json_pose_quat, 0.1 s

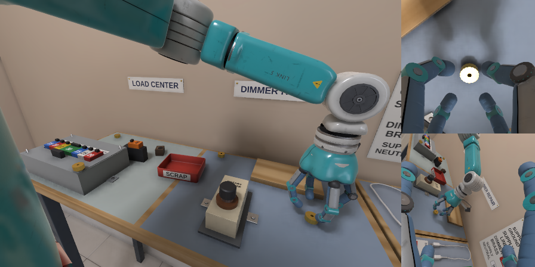R 402 -236 1166, 3 100 -7, 100 -3 4, 126, tips 0 -73 123, 72 0 123, 0 72 123, -72 0 123. L 485 117 891, -1 0 -100, 57 -82 0, 42, tips 0 28 123, 28 0 123, 0 -28 123, -28 0 123. Base. Head 48 22. Camera 138 69 1150, 62 69 -37, 74 -67 0
{"right": {"position": [0.402, -0.236, 1.166], "rotation": [0.463, -0.514, -0.520, -0.501], "gripper": 0.126, "thumb": [0.000, -0.073, 0.123], "index": [0.072, 0.000, 0.123], "middle": [0.000, 0.072, 0.123], "ring": [-0.072, 0.000, 0.123]}, "left": {"position": [0.485, 0.117, 0.891], "rotation": [0.001, -0.954, -0.298, 0.004], "gripper": 0.042, "thumb": [0.000, 0.028, 0.123], "index": [0.028, 0.000, 0.123], "middle": [0.000, -0.028, 0.123], "ring": [-0.028, 0.000, 0.123]}, "base": [0.000, 0.000, 0.000], "head": [0.839, 0.382]}

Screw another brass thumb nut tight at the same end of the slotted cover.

{"left": {"position": [0.484, 0.116, 0.871], "rotation": [0.001, -0.955, -0.298, 0.004], "thumb": [0.000, 0.029, 0.122], "index": [0.029, 0.000, 0.123], "ring": [-0.028, 0.000, 0.124]}}
